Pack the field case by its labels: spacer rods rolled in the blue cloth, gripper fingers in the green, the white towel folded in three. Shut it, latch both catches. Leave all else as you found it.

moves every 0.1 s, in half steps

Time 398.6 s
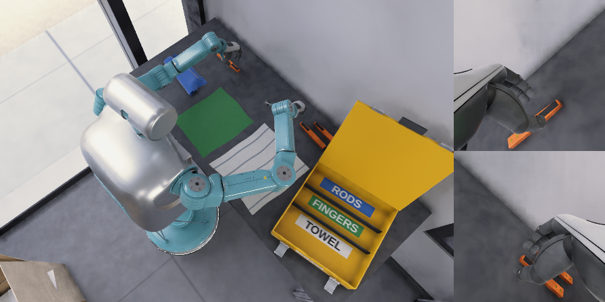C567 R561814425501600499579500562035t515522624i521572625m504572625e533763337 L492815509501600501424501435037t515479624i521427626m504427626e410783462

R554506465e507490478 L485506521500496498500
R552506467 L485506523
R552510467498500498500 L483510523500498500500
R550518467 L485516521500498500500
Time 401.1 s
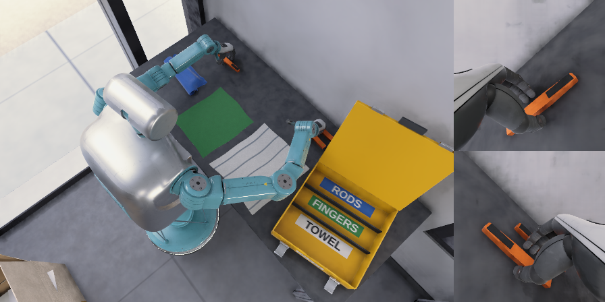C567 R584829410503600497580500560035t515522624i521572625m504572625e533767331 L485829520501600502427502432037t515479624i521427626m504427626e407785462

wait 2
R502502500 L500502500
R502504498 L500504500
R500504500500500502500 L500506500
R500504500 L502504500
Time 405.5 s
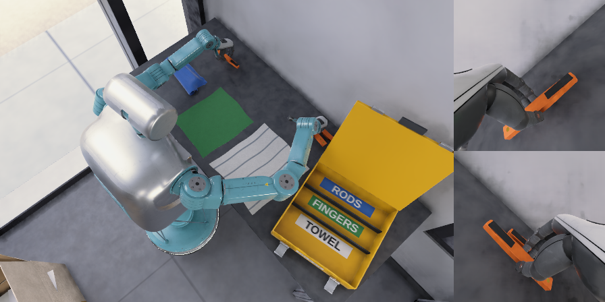C567 R584821409502600497580500560017t516530624i520562625m504561626e534763330 L485821520502600501426502433017t516472624i521440625m504440625e407783464

L500498500
hold
hold
R494494502 L499496484
R488486503 L498488466502500500500
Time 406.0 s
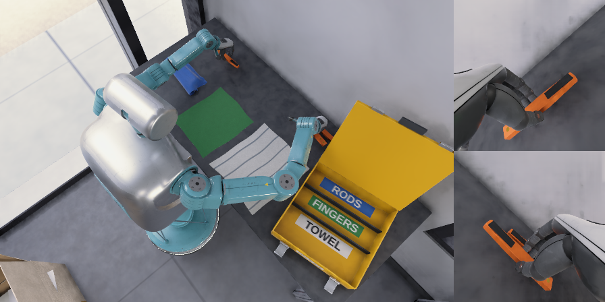C567 R583820410502600497580500560017t516530624i520562625m504561626e534763330 L485820519501600501426502433017t516472624i521440625m504440625e406784463

R480480505 L495482448
R472478504 L494482434
R468482502 L490488427
R468488500 L488494425
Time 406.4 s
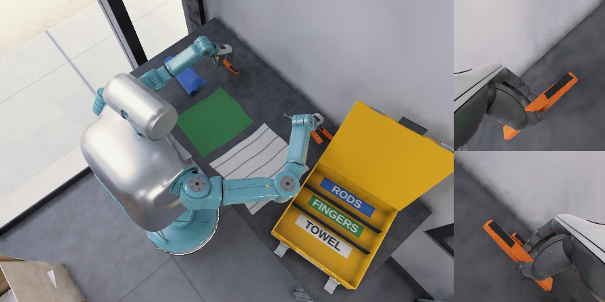C567 R578816410502600497580500560017t516530624i520562625m504561626e535761327 L484817505502600502426503433017t516472624i521440625m504440625e401790461

R466494500 L486498425498502500500
R464498498 L486502425498504500500
R464498496 L486502423
R464498498 L486502423500504500500e479522483
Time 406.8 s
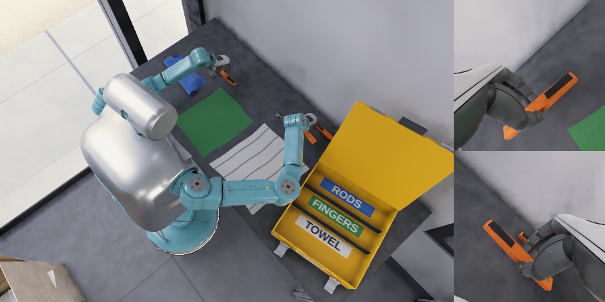C567 R571815410502600497580500560017t516530624i520562625m504561626e535762325 L481817491502600502425503434017t516472624i521440625m504440625e396797456

R464500498 L486502423
R464500498 L486504425498502502500
R464500498 L486504425498502502500
R464498498 L486502423500504500500
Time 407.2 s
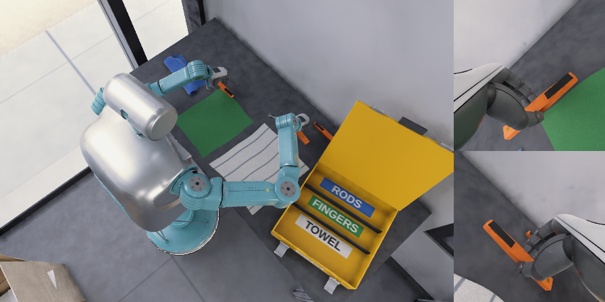C567 R562815410502600497580500560017t516530624i520562625m504561626e535762323 L477817473502600502424503435017t516472624i521440625m504440625e392802452

R464498498 L486502423500504500500
R464498498 L486504425
R464498498 L486506425500502502500
R460498496t499515496m501493497 L488508425500504502500t502483495m500506498
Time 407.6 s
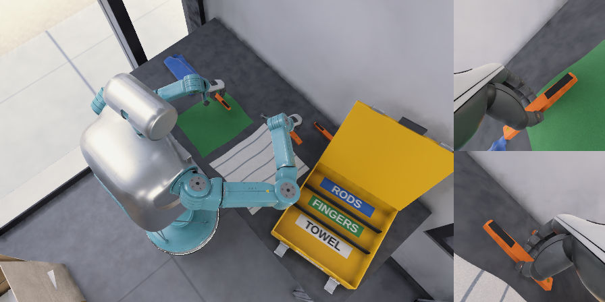C567 R555815409502600497580500560017t516530624i520562625m504561626e534763322 L474818458502600502423503437017t516472624i521440625m504440625e391807446

R454500495e502496498 L488518431
R450500493 L488528437
R450498493 L487534445
R454500493 L491534453
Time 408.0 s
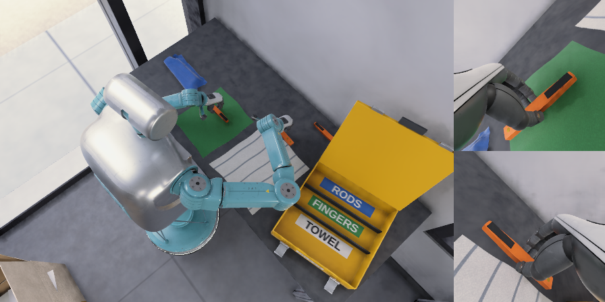C567 R544814408502600497580500560017t515530624i520562625m504561626e535763322 L471823442502600502422503438017t516472624i521440625m504440626e388811439

R464500496 L492530465
R476500497 L495520478498500500500
R488500499 L497510488
hold
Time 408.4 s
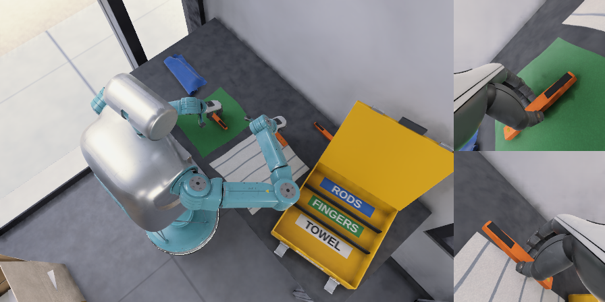C567 R539814407502600497580500560017t515530624i520562625m504561626e534764322 L470828437502600502422502438017t516472624i521440625m504440626e386813435

L500500500
R500500500
hold
Rt501515496 L500502500
L500504502
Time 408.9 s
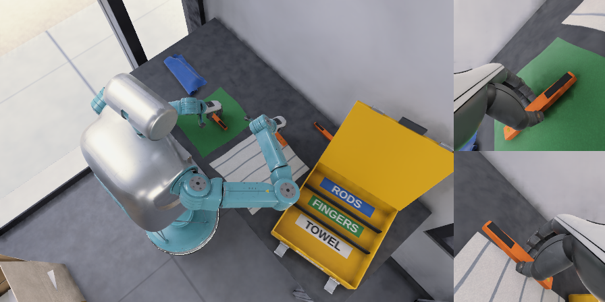C567 R538815407502600497580500560017t515530624i520562625m504561626e534764322 L470829437502600501422502438017t516472624i521440625m504440626e386813435

L500504502
L500504500
L498504500500502500500
L498504502
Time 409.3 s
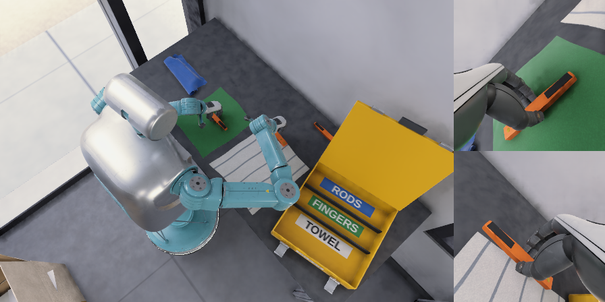C567 R538815407502600497580500560017t515530624i520562625m504561626e534764322 L470829437502600501421502439017t516472624i521440625m504440626e385813435

L500504502
L500504500
hold
hold
L498500500t500485496i500510497m501505498
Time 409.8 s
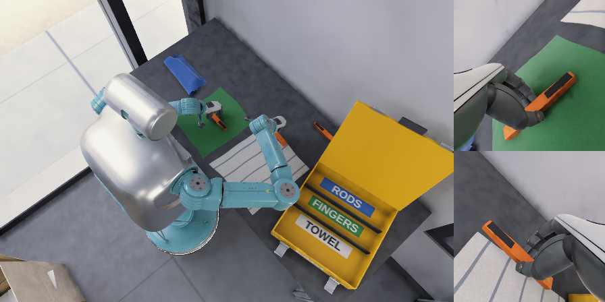C567 R538815407502600497580500560017t515530624i520562625m504561626e534764322 L470830437502600501421502439017t516472624i521440625m504440626e385813436

L498498500t500494498i500501499m500498499
Lt499503500i500491500m500492500
L500498500t499507500i500488500m500489500
Lt499508501i500489500m500489500
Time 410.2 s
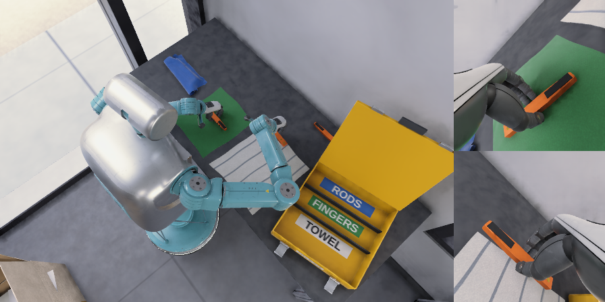C567 R538815407502600497580500560017t515530624i520562625m504561626e534764322 L470830437502600501421502439030t515476624i521431626m504431626e384813436

Lt500505500i500494500m500494500
Li500499500
hold
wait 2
R494500504t502515496 L500484500e510494509
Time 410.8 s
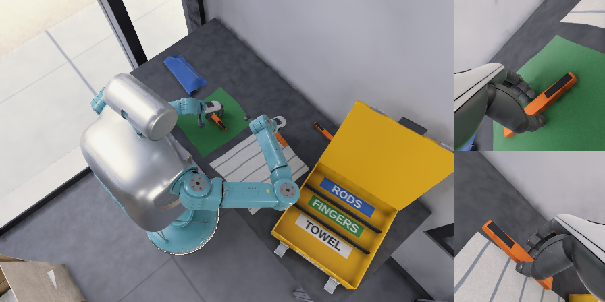C567 R538815407502600497580500560017t515530624i520562625m504561626e534764322 L470830437502600501421502439036t515479624i521428626m504427625e384813436

R486500507500500498500 L498468500500500502500e517492513
R473500512 L496456506
R463500518 L491454516
R452502527 L482462527
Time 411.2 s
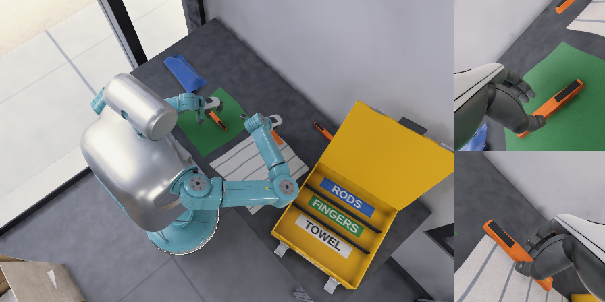C567 R533815410503600497580499560017t516530624i520562625m504561625e534765326 L469821438501600501421502439036t515479624i521428626m504427625e388811439

R444504533 L476474539
R438504536 L473482545498502502500
R436504538e485510559 L471486546
R436504538e480508561 L471488548
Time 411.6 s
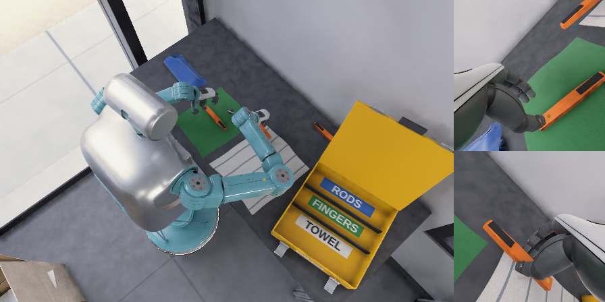C567 R520816418503600497580500560017t516530624i520562625m504561625e531768338 L463816447500600501420501439036t515479624i521428626m504427625e384809444

R436504538500498500500e476510561 L469488548
R436504538e473512558 L469486548500502500500
R436504538e471512558 L471488548
R436506536e467510558 L471488548500502502500
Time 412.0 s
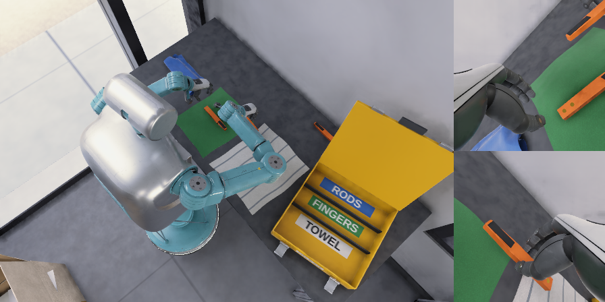C567 R506816426503600497579500561017t516530624i520562625m504561625e525771351 L457814458500600500420501440036t515479624i521428626m504427625e377806449

R436506536 L469490550
R438510536 L467490554500502500500
R440516535 L463492556
R442520533 L460494560500502500500
